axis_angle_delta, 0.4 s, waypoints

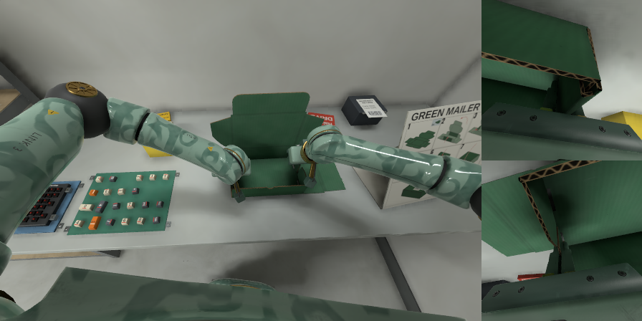R 532 -148 41, 42 7 -90, -17 99 0, 2. L 483 74 23, 49 7 -87, -17 99 -1, 16. Base. Head 6 54. Camera 140 8 559, 58 6 -81, 11 -99 0

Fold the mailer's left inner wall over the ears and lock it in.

right position: 0.0 -0.1 -0.3; rotation: -0.83 0.52 -0.19 0.4; gripper: 0.0
left position: -0.4 0.2 -1.4; rotation: 0.26 -0.63 0.73 0.7; gripper: 1.6
